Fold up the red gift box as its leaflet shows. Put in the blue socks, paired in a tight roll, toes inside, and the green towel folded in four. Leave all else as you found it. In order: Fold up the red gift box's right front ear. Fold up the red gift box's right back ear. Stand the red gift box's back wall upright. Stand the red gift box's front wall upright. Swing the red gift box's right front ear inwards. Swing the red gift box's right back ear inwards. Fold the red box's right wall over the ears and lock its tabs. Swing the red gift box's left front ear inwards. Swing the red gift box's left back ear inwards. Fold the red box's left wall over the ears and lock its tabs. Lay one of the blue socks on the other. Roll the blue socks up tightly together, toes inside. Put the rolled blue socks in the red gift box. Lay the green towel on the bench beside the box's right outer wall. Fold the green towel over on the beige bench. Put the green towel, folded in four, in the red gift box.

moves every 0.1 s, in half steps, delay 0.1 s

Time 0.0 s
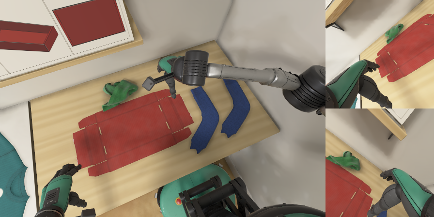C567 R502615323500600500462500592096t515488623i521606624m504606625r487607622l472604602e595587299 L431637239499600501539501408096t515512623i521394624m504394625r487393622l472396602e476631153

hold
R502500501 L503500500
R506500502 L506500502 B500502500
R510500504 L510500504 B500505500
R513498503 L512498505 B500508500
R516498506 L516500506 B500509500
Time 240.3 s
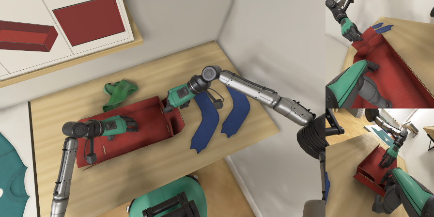C567 R511649311491600497407490466022t517521607i517573608m506544574r490540566l478539559e598590270 L454665288502600503408503461096t515511622i521394624m504394625r487393622l472397603e424630199

R533488513498500506500
R535488515498500506500 Lm501510503
R533488513498500506500 Lt498496501
R533490513495500506500
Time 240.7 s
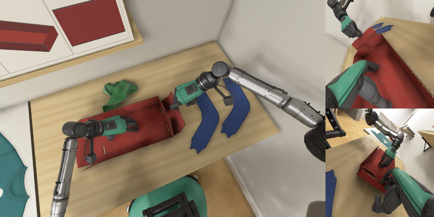C567 R518646312487599496407486466022t517521606i517573608m506544574r490540566l478539559e601589267 L454665288502600503408503461096t515511622i521394624m504394625r487393622l472397603e424630199

R533488513496500507500
R535488515498500506500
R529490512496500505500
R521494510497500503500
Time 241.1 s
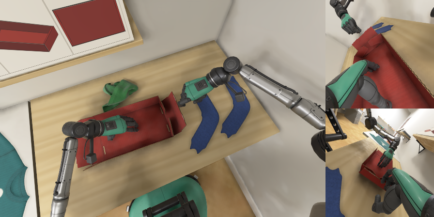C567 R525643314482598494408481466022t517521606i517573608m506544574r490540566l478539559e605589265 L454665288502600503408503461096t515511622i521394624m504394625r487393622l472397603e424630199

R510498506499500502500 Lm500509503
hold
hold
hold
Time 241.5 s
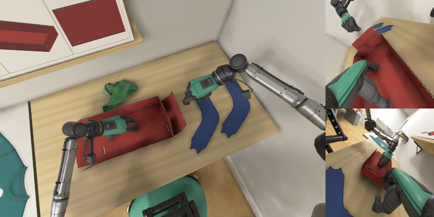C567 R528642315480598493408479466022t517521606i517573608m506544574r490540566l478539559e606588264 L454665288502600503408503461096t515511622i521394624m504394625r487393622l472397603e424630199

hold
Rt500500501i500501501
Rt501496508i500507510m499500510r500499504l501500501
Rt501486516i501519517m498507530r499501523l501497511 Lm501509503
Rt499475516i502524514m498535546r497523548l499507536
Rt499473508i504523505m498555538r496555550l494538547
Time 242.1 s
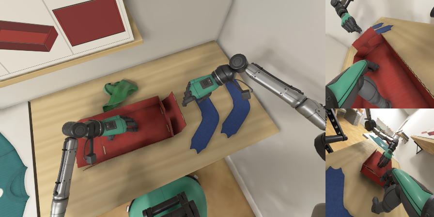C567 R528642315481598493408479466040t518512619i516587623m506546596r490539581l480536567e606588264 L454665288502600503408503461096t515511622i521394624m504394625r487393622l472397603e424630199

Ri504513500m500548519r498565529l491565529
Rt499492499r500542507l494553508
Rt498496500i501502500m500514500r501518498l499527495
Rm500508500r500506499l501509496
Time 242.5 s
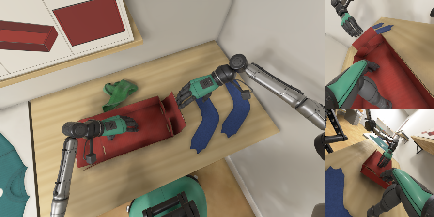C567 R528642315481598493408479466096t516489623i521605624m504599625r487603622l471598606e606588264 L454665288502600503408503461096t515511622i521394624m504394625r487393622l472397603e424630199

Rl501505497
Rr500501500l500504498
hold
hold
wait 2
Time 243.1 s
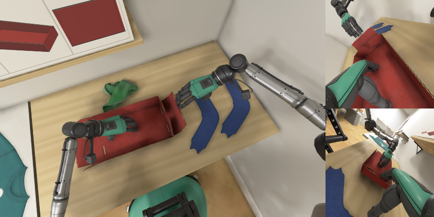C567 R528642315481598493408479466096t515488623i521605624m504606625r487607622l472604602e606588264 L454665288502600503408503461096t515511622i521394624m504394625r487393622l472397603e424630199

hold
hold
hold
hold
Lm501509502
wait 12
Lm501509503
hold
hold
hold
hold
R497504503499500502500t500509502i500497501m500498500r500497500l500498501
R497506503497500503500t500514502i500491501m500492500r500492500l500494503
R496508502498500506500t500517502i500488501m500488500r500489500l500492504
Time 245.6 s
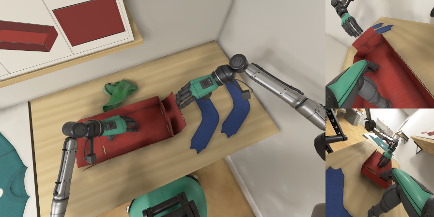C567 R528642315480598493408479466096t515492624i521603625m504605625r487605622l472603603e606588264 L454665288502600503408503461096t515511622i521394624m504394625r487393622l472397603e424630199

R496510502498500506500t500512500i500489500m500488500r500489500
R494510500498500506500t500510500i500491500m500488500r500489500l500496502
R494510500498500506500t500510500i500490500m500488500r500489500l501493503
R494510500498500506500i500490500m500488500r500489500l501488503
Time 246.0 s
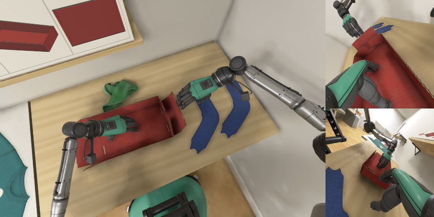C567 R527644315476597491409474467065t515509625i521588626m504589625r487590622l472595607e606589264 L454665288502600503408503461096t515511622i521394624m504394625r487393622l472397603e424630199

R496510502496500507500t500505500i500491500m500488500r500488500l500484502
R496510502496500507500m500495500r500490500l500487500
R494510500496500507500t500502500i500495500m500495500r500495500l500497499
R494510500498500506500t500503500i500496500m500497500r500497500l500498500
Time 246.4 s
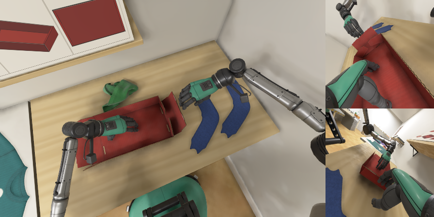C567 R526645314471595490411469467047t515515625i521578626m504577625r487576622l473578609e605591264 L454665288502600503408503461096t515511622i521394624m504394625r487393622l472397603e424630199

R494510500498500506500t500504500
R494510500498500506500t500501500i500497500 Lm502509503
R494510500496500507500t501506499i500496499m500498500l500499500
R496510502496500507500t500502500i500500499m500499500
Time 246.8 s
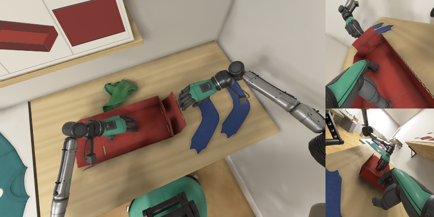C567 R525647313467594488412465468041t515518625i521573626m504574625r487575622l472577609e605592264 L454665288502600503408503461096t515511622i521394624m504394625r487393622l472397603e424630199

R496510502498500506500t500501500 Lm501509503
R494510500498500506500m500501500
R493510502498500506500
R496510502498500506500
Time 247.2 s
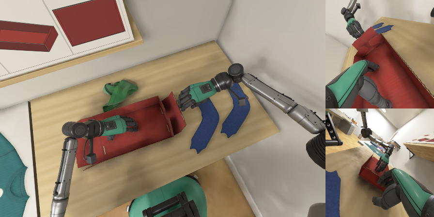C567 R524648313462592487414460469038t515520625i521574625m504573625r487575622l472576609e605594263 L454665288502600503408503461096t515511622i521394624m504394625r487393622l472397603e424630199

R494510500
R486508498496500505500
R474504493496500507500e493502505
R465498491
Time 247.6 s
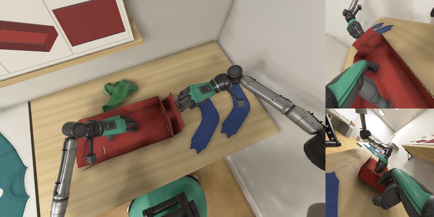C567 R522649312458590485416456469039t515520625i521574625m504574625r487575622l472576609e604595263 L454665288502600503408503461096t515511622i521394624m504394626r487393622l472397603e424630199

R458490490 Lm501509502
R455488490
R454490489
R455494487m499500500
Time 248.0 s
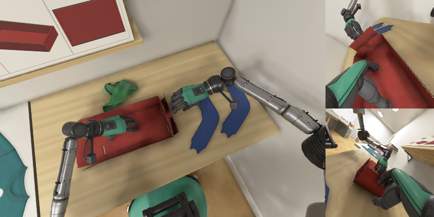C567 R514647309457589485416455469039t515520625i521574625m504574625r487575622l472576609e603595264 L454665288502600503408503461096t515511622i521394624m504394625r487393622l472397603e424630199

R455500487
R458504490
R460510491m500501500
R464514492
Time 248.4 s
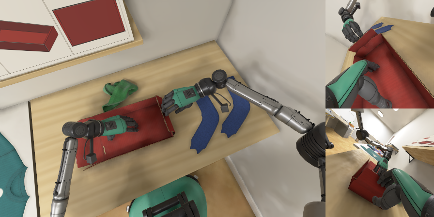C567 R506646306457589485416454469038t515520625i521573625m503573625r487575622l472576609e601596266 L454665288502600503408503461096t515511622i521394624m504394625r487393622l472397603e424630199

R468516491e488502508 Lm500509503
R473518492i500501501
R476520495i501501501
R479522497i501502501m501501500
